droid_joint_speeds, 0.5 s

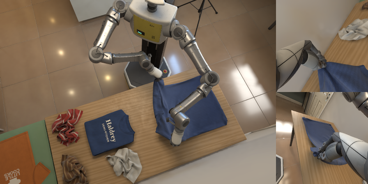R joints 81 19 -91 126 46 -52 47, 345 201 973, 0 0 -100, 1 100 0, 0, tips 17 41 136, 25 56 136, 6 57 136, -11 51 132. L joints 51 67 -52 86 53 -60 49, 756 491 1002, 0 0 -100, -97 -25 0, 0, tips 17 -40 136, 24 -54 136, 6 -53 136, -11 -52 132. Torso joints 771. Base. Camera 993 332 2459, -30 -14 -94, -42 91 0

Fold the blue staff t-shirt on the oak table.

[0.05, 0.02, 0.01, -0.04, 0.10, 0.07, -0.09, 1.00, -0.001, 0.002, 0.000, -0.001, -0.002, 0.000, 0.000, 0.000, 0.000, 0.000, 0.000, 0.000, 0.11, -0.08, -0.06, -0.25, 0.06, 0.04, -0.09, 1.00, 0.000, 0.000, 0.000, 0.000, 0.000, 0.000, 0.000, 0.000, 0.000, 0.000, 0.000, 0.000, 0.002, 0.000, 0.000, 0.000]
